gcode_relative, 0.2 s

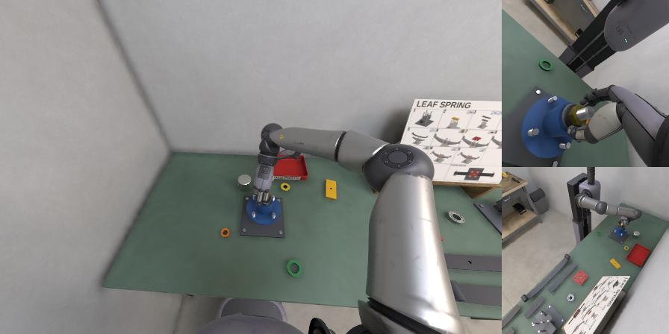R 434 -18 160, 1 0 -100, -97 24 -1, 42, tips 12 12 104, 20 66 105, 5 67 105, -9 33 55. Base. Head 4 49. Camera 130 6 646, 66 5 -75, 8 -100 0

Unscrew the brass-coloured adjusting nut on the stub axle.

G91 G1 X0.2 Y-0.4 Z-0.7 A-0.1 B-0.1 C-25.2 S42.2
